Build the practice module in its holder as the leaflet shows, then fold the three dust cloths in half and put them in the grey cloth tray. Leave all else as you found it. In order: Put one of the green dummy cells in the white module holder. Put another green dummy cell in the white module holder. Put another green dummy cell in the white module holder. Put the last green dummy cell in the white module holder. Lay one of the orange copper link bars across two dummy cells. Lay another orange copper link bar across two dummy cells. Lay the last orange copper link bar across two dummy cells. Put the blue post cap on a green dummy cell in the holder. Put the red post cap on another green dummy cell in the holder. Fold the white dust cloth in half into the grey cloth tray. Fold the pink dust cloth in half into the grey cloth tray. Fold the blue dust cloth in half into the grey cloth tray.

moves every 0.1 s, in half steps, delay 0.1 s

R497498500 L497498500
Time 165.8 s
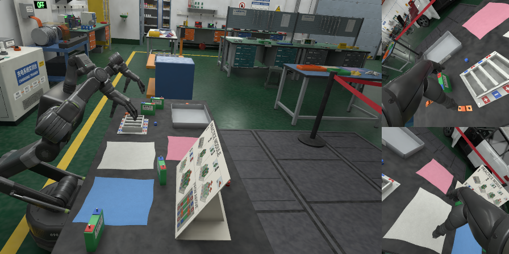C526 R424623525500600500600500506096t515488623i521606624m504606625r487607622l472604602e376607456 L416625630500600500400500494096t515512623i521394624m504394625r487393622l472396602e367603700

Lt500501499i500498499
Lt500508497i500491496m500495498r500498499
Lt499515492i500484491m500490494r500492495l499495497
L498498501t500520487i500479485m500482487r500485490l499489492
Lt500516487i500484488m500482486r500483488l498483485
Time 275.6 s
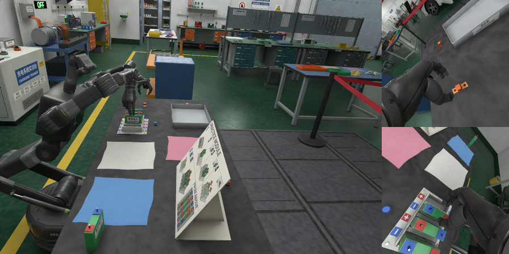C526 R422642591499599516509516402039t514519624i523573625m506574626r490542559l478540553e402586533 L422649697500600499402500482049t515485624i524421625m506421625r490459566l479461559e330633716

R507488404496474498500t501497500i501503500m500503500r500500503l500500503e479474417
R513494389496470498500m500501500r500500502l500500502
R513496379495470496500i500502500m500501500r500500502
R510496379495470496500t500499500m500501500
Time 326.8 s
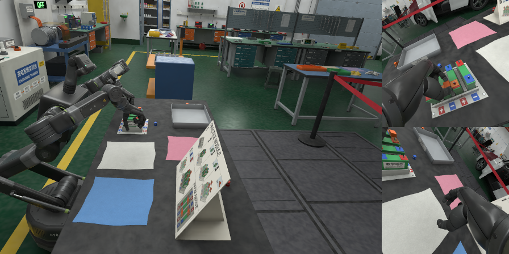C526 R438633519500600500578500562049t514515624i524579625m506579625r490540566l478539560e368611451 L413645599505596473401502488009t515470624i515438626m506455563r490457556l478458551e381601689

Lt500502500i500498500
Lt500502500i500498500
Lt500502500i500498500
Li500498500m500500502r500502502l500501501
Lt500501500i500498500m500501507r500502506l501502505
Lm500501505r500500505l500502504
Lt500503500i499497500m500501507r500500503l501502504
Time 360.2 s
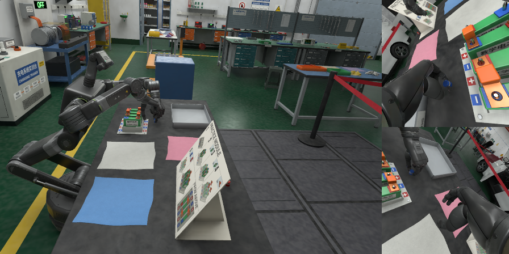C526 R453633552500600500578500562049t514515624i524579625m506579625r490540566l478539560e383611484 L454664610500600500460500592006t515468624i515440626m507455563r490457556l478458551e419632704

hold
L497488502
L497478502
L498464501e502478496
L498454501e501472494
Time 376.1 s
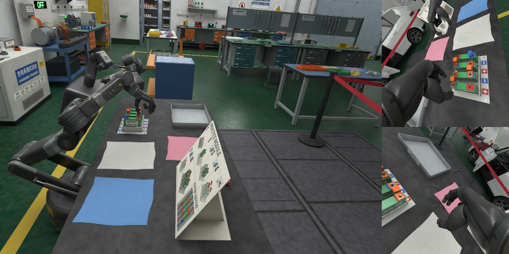C526 R445628555500600500589500546046t515517624i524577625m506578625r490540566l478539560e382610484 L420627623500600500434500575026t515481625i515424626m506456574r490460566l478461560e405606716

R482488506500510500500e505500504 L514490600502476499500
R485488507500510500500t500502500i500499500e510502503 L514492600503476500500e437520559
R485490507500510500500t500501500e511502504 L515490602501476502500
R485488507500508500500t500500501e508498504 L513488599500476500500
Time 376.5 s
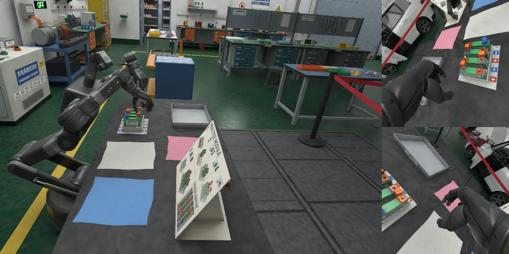C526 R442626556500600500592500539045t515517624i524577625m506577625r490540566l478539560e383610484 L423626642500600500423500563027t515482625i515424625m506456574r490460566l478461560e394610729

R484490505498508501500t500499500e508498504 L509492591500476500500
R486490505498508501500e508498504 L510494578502480499500i500499500
R490492503 L509494564502484499500
R491494502500504500500 L507494548502488499500
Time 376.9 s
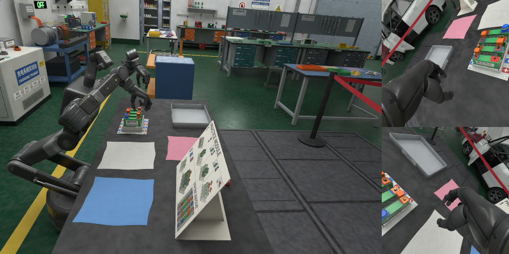C526 R440624557500600500594500534045t515517624i524576625m506577625r490540566l478539560e384610485 L426624659500600499414501551027t515482625i515424625m506456574r490460566l478461560e383614737

R493494500500504500500 L504494535500490500500
L501496522
hold
R498498501
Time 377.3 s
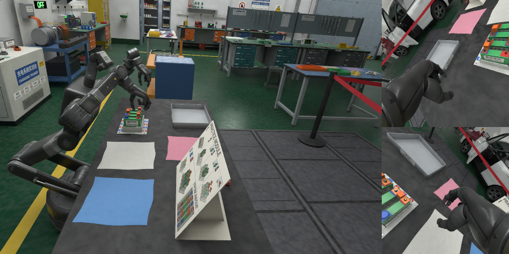C526 R438623557500600500595500532045t515517624i524576625m506577625r490540566l478539560e384609485 L427623667500600499411501545027t515482625i515424625m506456574r490460566l478461560e379616740

L497498500
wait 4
R498498501 L499498498
hold
hold
hold
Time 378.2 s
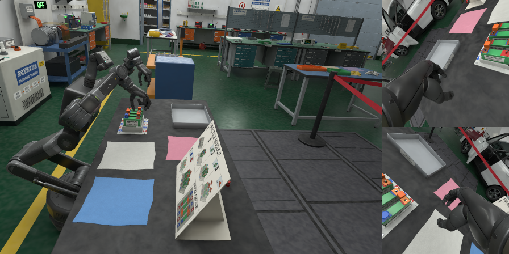C526 R439623558500600500595500532045t515517624i524576625m506577625r490540566l478539560e385609486 L427623667500600500411500545027t515482625i515424625m506456574r490460566l478461560e379616740

hold
B500498500
B499493500
L498498497 B498487500
B498482500
B497477500
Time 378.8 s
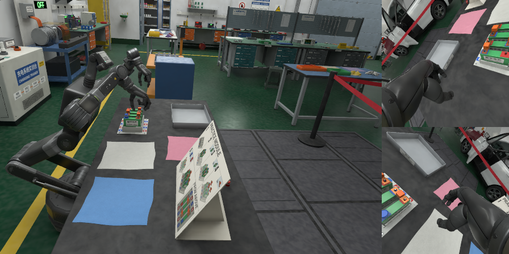C526 R438623556500600500595501532045t515517624i524576625m506577625r490540566l478539560e384609483 L427624665500600499411501545027t515482625i515424625m506456574r490460566l478461560e379616737

B497473500
B496468499
B495463499
B494459500
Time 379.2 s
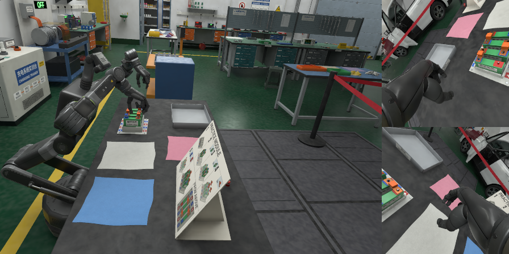C526 R438623544500600500595500532045t515517624i524576625m506577625r490540566l478539560e384609472 L426623653500600499411501545027t515482625i515424625m506456574r490460566l478461560e378616726

B494454500
B494449499
B494446499
B493443499
